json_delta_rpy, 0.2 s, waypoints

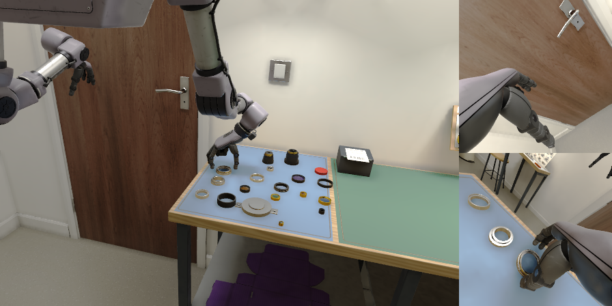R 437 -208 28, 0 0 -100, -21 98 0, 71, tips 15 3 125, 24 89 125, 5 89 126, -11 40 66, -27 38 60. L 419 353 271, 17 30 -94, -98 -2 -18, 96, tips 15 12 123, 26 -105 124, 5 -106 125, -16 -106 122, -40 -102 103. Base. Camera -592 -474 544, 89 21 -40, 25 -97 5

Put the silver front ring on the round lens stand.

{"right": {"position": {"x": 0.0, "y": 0.0, "z": -9.0}, "rotation": {"roll": 0.0, "pitch": -0.1, "yaw": 0.0}, "grip": 0.69, "thumb": {"thumb_x": 0.0, "thumb_y": 4.0, "thumb_z": 0.0}, "index": {"index_x": 0.0, "index_y": -3.0, "index_z": 0.0}, "middle": {"middle_x": 0.0, "middle_y": -4.0, "middle_z": -1.0}, "ring": {"ring_x": 0.0, "ring_y": 0.0, "ring_z": -1.0}, "little": {"little_x": 0.0, "little_y": 0.0, "little_z": -1.0}}, "left": {"position": {"x": -0.1, "y": 0.0, "z": 0.0}}, "base": {"forward": 0.0, "left": -0.2, "turn_left": 0.0}}
